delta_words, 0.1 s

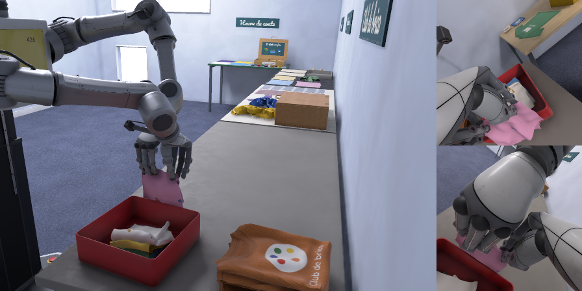R -113 408 924, 1 100 1, 36 -1 93, 0, tips 17 39 135, 27 52 135, 9 56 136, -12 51 132. L -193 408 946, 0 100 -1, 36 1 93, 0, tips 17 -42 134, 25 -55 136, 4 -53 135, -11 -51 132. Base. Camera 586, 1 33 94, 100 -3 0

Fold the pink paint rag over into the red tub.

R left 4 down 4 near 11 tipaway 0t504534484i493483491m497489493 L left 5 down 4 near 11 tipaway 0t503469486i496518492m501510494r500500500 B500500500
